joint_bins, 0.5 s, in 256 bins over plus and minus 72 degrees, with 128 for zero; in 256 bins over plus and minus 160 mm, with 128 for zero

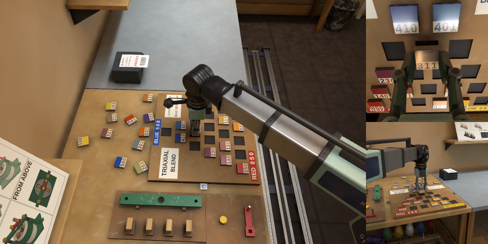R joints 41 89 113 113 0 -89 -41, 568 -449 51, 0 0 -100, 0 -100 0, 35. Torso joints 648. Base. Camera 594 131 842, 2 -60 -80, -100 -3 0

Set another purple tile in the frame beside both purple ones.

128 126 128 128 128 130 128 120 128 128 128 128
